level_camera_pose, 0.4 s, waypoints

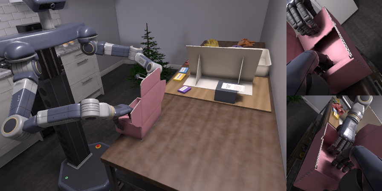R -121 523 677, 24 96 15, 57 -27 78, 55, tips 15 12 125, 21 82 125, 4 82 126, -12 80 122, -27 83 111. L -15 570 825, 8 100 -5, 44 1 90, 46, tips 15 -16 124, 21 -76 125, 4 -77 125, -13 -78 121, -27 -80 109. Base. Camera 587, -4 49 87, 100 8 0
R470631419524596515557473578055t500500500i500500500m500500500r500500500l500500500 L496642456508600495544501590046t500500500i500500500m500500500r500500500l500500500 B500500500

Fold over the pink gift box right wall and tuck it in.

R472638417512599499554494584050t500506500m500501500r500495500l499508498 L496648457510599501544495589056i502482501m500499500r500499500
